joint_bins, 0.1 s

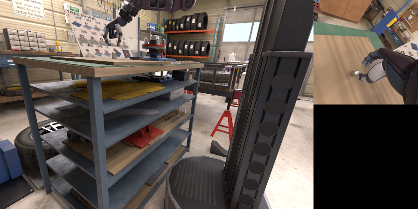R joints 40 1 -62 60 10 -53 44, 549 79 942, 0 0 -100, 96 27 0, 28, tips 13 19 104, 20 60 105, 6 60 105, -9 34 55, -18 33 50. Torso joints 895. Base. Camera 126 707 891, 29 -91 -30, -95 -32 5

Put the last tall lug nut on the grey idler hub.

127 125 128 117 126 137 129 96 128 128 128 128 128 128 128 128 128 128 128 128 128 128 128 128 128 128 128
